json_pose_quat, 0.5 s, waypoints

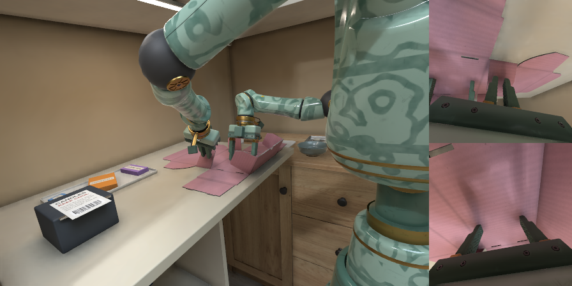R 458 -67 877, -2 31 -95, -100 -6 0, 80. L 546 26 911, 35 -47 -81, 93 26 25, 13. Base. Camera 2 574 1145, 65 -72 -25, -75 -65 -10
{"right": {"position": [0.458, -0.067, 0.877], "rotation": [0.107, -0.720, 0.676, 0.114], "gripper": 0.080}, "left": {"position": [0.546, 0.026, 0.911], "rotation": [0.299, 0.606, 0.734, -0.073], "gripper": 0.013}, "base": [0.000, 0.000, 0.000]}

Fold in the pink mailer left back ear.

{"right": {"position": [0.458, -0.066, 0.865], "rotation": [0.103, -0.722, 0.675, 0.115]}, "left": {"position": [0.548, 0.002, 0.887], "rotation": [0.293, 0.607, 0.738, -0.038]}, "base": [0.000, 0.000, 0.001]}
